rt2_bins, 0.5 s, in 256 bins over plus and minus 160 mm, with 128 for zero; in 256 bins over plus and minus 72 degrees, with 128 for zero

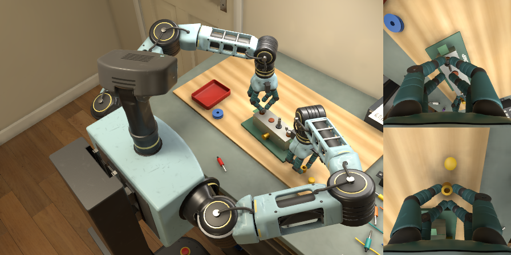R 476 -156 39, 0 0 -100, -100 9 0, 15, tips 19 -16 130, 19 16 131, -19 6 131, -19 -5 132. L 528 64 125, 0 0 -100, 85 -52 0, 5, tips 19 11 131, 19 -11 131, -19 -11 131, -19 11 131. Base. Camera -168 -531 1033, 37 56 -75, 77 -63 -9

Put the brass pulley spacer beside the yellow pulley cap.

0 127 128 122 128 128 128 219 128 124 129 128 135 130 128 137 131 128 120 131 128 128 128 128 128 128 242 128 128 128 128 128 128 128 128 128 128 128 128 128 128 128
